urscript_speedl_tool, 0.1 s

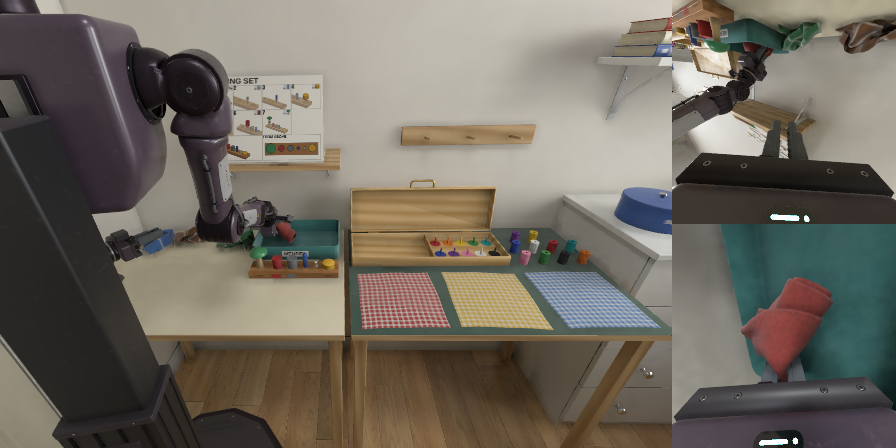R -263 624 1097, 2 76 65, -2 65 -76, 8. L -573 477 838, 60 0 80, -80 0 60, 9. Base. Camera 1482, -1 48 88, 100 2 0

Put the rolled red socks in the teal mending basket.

speedl(in_tool([-0.002, 0.005, 0.030, 0.10, 0.00, 0.00]), a=5) # right
rq_move(244) # right
speedl(in_tool([0.000, 0.000, 0.000, 0.00, 0.00, 0.00]), a=5) # left
rq_move(233) # left
set_base([0.000, 0.000, 0.00])
